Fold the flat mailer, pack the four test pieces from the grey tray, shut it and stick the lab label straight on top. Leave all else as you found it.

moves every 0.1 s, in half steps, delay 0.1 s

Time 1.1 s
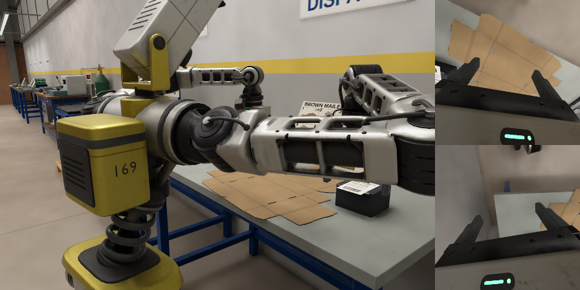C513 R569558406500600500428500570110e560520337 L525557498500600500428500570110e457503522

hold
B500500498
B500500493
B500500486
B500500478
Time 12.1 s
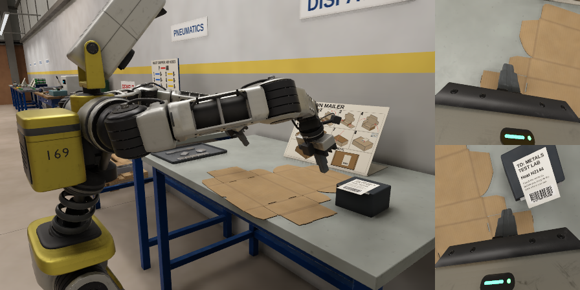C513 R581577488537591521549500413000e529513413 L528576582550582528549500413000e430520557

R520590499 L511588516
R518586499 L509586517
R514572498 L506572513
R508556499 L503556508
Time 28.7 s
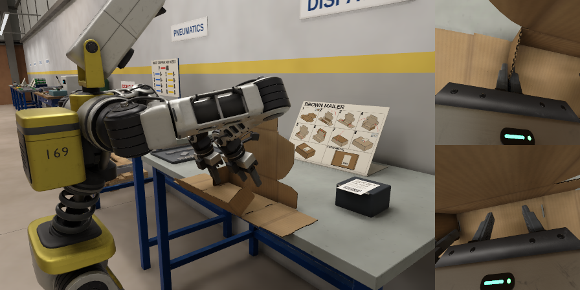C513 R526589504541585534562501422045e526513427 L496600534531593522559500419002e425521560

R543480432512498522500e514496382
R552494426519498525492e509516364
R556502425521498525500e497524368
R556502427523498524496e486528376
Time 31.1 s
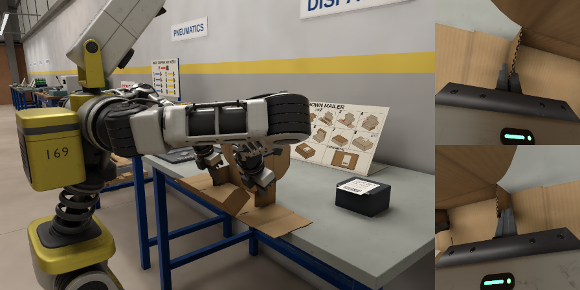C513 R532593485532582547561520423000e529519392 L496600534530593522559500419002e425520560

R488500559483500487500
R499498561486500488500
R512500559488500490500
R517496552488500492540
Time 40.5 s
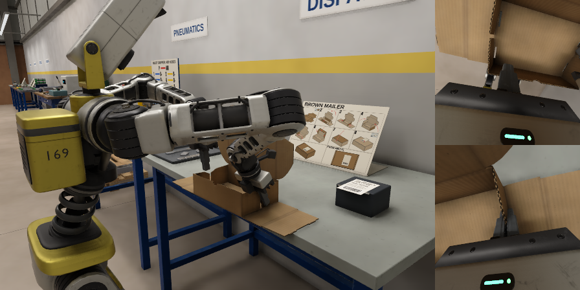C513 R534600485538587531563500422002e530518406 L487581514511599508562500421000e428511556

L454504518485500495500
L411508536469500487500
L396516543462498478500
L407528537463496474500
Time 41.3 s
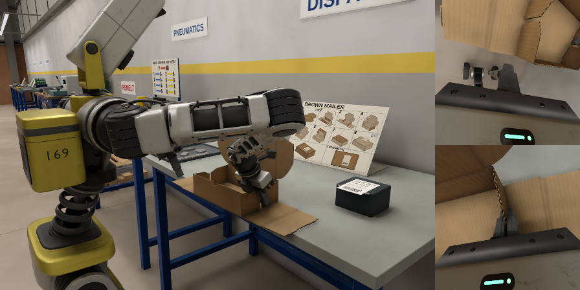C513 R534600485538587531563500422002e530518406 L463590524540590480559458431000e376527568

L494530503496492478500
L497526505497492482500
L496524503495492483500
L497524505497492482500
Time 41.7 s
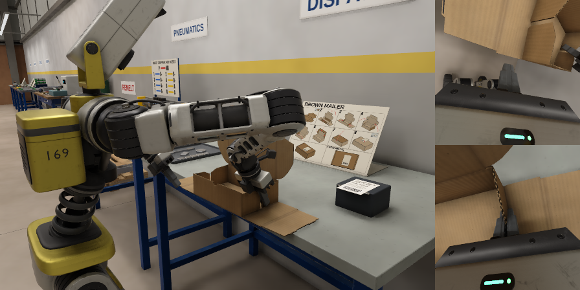C513 R534600485538587531562500422002e530518406 L461600524563575480552441439000e366533565

L497524505497494482500
L496524503497494482500
L500520500498496486500e477532486
L508512499498496490500e478544481
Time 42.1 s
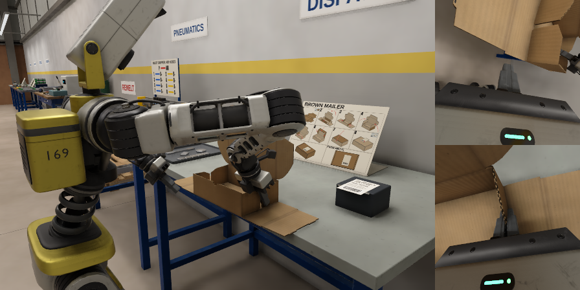C513 R534600485538587531562500422002e530518406 L460605525573566482547432443000e361536563

L511510502499494492500e481540483
L510510508501494494500e482542479
L512508508501494494500e480540479
L513506504501494494500e486540478
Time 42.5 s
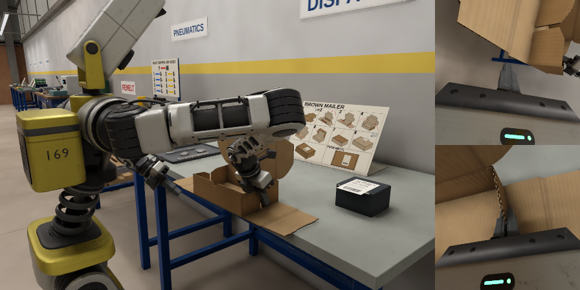C513 R534600485538587531562500422002e530518406 L461607525578560484544429445000e357545558

L511506506501494494500e486540476
L511508506499494494500e485540474
L513508506499494492500e490538475
L511508506501494492500e490534475
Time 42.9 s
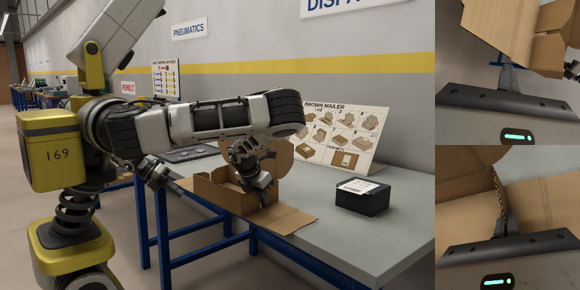C513 R534600485538587531562500422002e530518406 L463609526581557487543427447000e354554553

L511508506501494494500e492534475
L513506504501494494500e494534475
L513508504499494494500e493534473
L512504510499494496500e496528476
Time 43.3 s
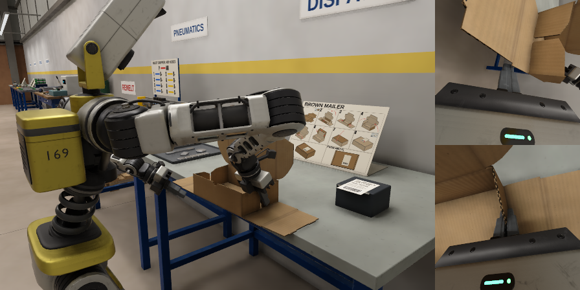C513 R534600485538587531562500422002e530518406 L466610528584553491541425449000e352561548

L515488516e503512493
L515470518e506494509
L509454517498504500500e503478518
L506444509496506503500e502468524
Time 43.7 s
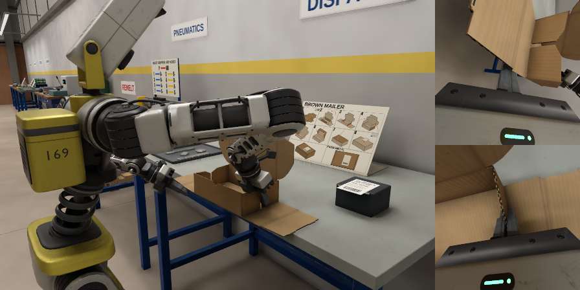C513 R534600485538587530561500421002e530518407 L469608530586551493541424450000e352564546

L508442501494508503500
L517444493492510503500
L526448485491512506500
L526448487489514504516
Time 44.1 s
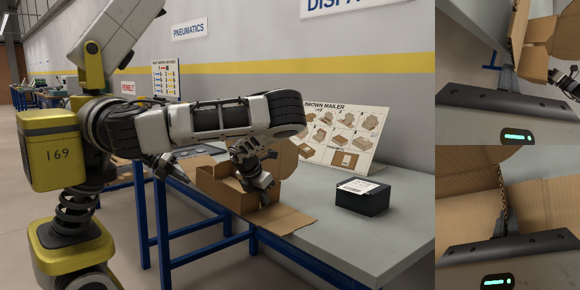C513 R534600485536587533562503422004e530518405 L471596531584552487540423451000e355557552

L521442502486514502500
L519436515484514503540
L525440516489516506540
L540456507493514507536
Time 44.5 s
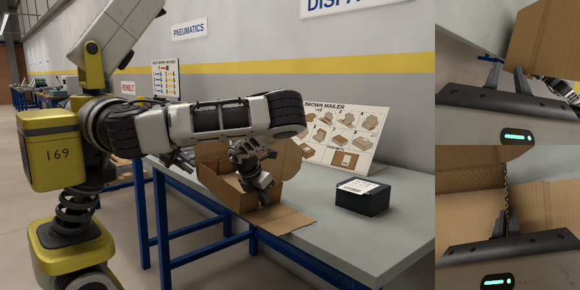C513 R535600485538586534562504421006e530519405 L475584531580553473538420454045e360551558

L553480491499510508500
L559502479504506510504
L557522480508502511500
L553534480512498512495
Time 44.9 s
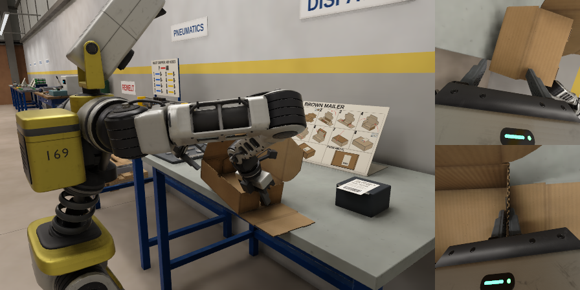C513 R535600485538586533561503421007e530519405 L485578530574558466539422451083e374557560

L548544485519496515500
L539546491528496520493
L528542499539494524500
L520536500548492528491
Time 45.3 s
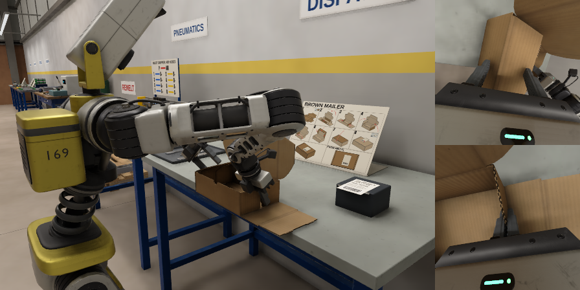C513 R535600485539587530561500421003e530518407 L495585528567570476547434441071e390563559

L517536505554494531500
L513532504554496531488
L508532509548496528500
L503532508536498522490
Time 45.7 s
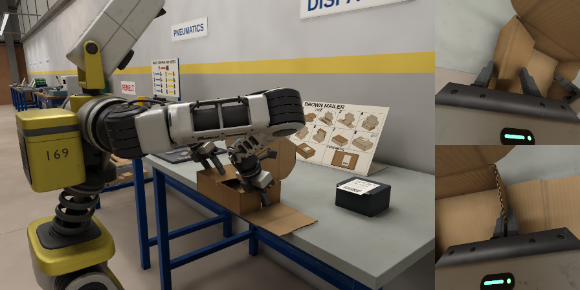C513 R535600484539587529560499420003e530518407 L498591529550586510560473425053e409561557

L500538512523498516490
L498538511512500510487
L494532511507500507500
L495528505505500505490
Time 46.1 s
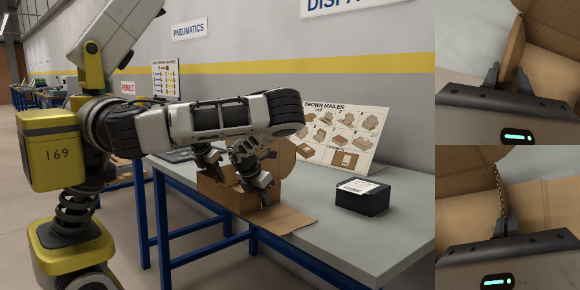C513 R535600484539587529561500421003e530518407 L498596531539588528563497423035e417560555

L492520510503500504490
L490520510501498504490
L488518512501496506490
L488518514503496506490
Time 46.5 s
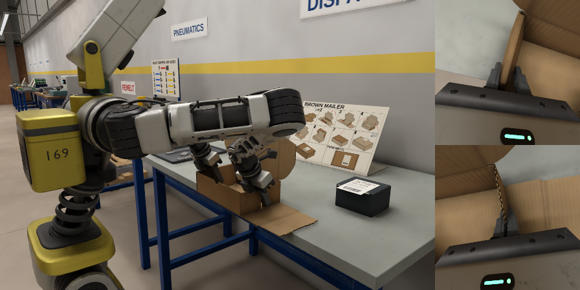C513 R535600484539587530561500421003e530518407 L497597532539588529562498421027e415561555

L489514516503498506490
L489512516503496508490
L490508514503496508490
L492504514505496507490
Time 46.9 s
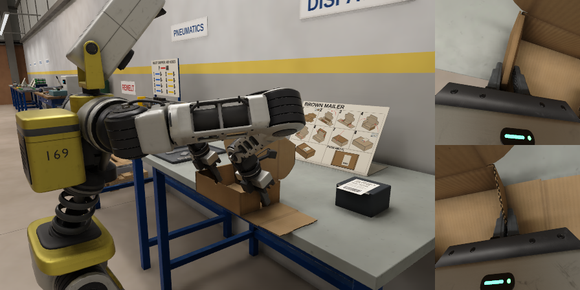C513 R535600485539587530561500421003e530518407 L496597533540588527561497421023e414561556

L496502511505496507490
L497500509503496506490
L497502507503496506491
L499504506503496504492
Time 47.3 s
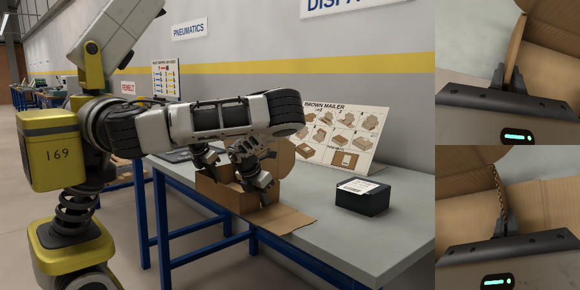C513 R535600485538587530561500421003e530518407 L495597533538588528562498421017e414560556

L499506506503496504492
L499506506503496504493
hold
hold
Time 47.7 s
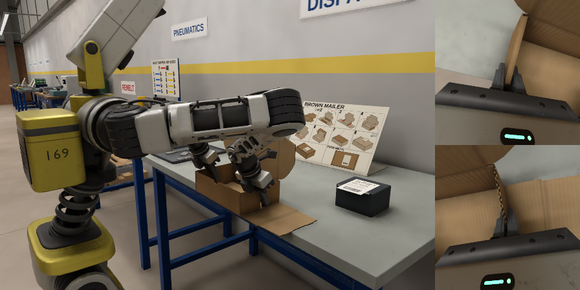C513 R535600485538587530561500421003e530518407 L495596533538588528562499421013e414560556

L516512509503502504517
L531516513503510504500
L524518508
L509518503500502502485
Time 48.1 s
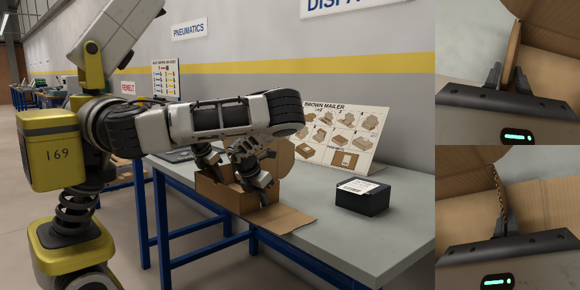C513 R535600485539587530562500421003e530518407 L499598535539588528558500419030e416560555

hold
L499510504500500500474
L499510504500500500500
L497510505
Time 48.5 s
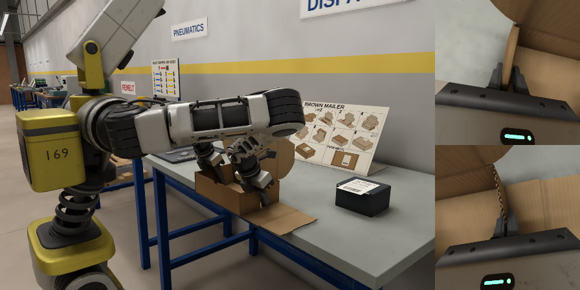C513 R535600485539587530562500421003e530518407 L500599535539588527558499418020e416560555

L497510505e500496502
L497508505
L497508505
L497506505
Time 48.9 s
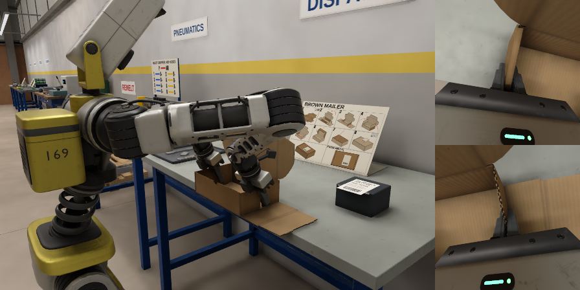C513 R535600485539587530562500421003e530518407 L499599536538589526558499418013e415559556

L498502502
L498496502
L500492500
L502488500
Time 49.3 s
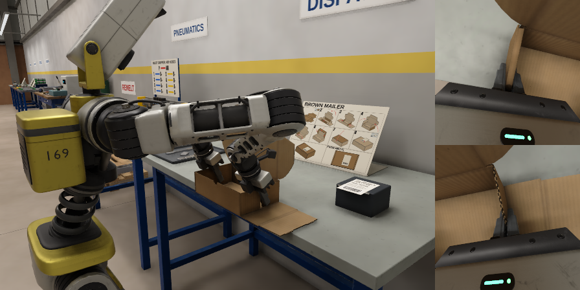C513 R535600485539587530562500421003e530518407 L499599537538589527558500418009e415559556

L502490500
hold
hold
hold
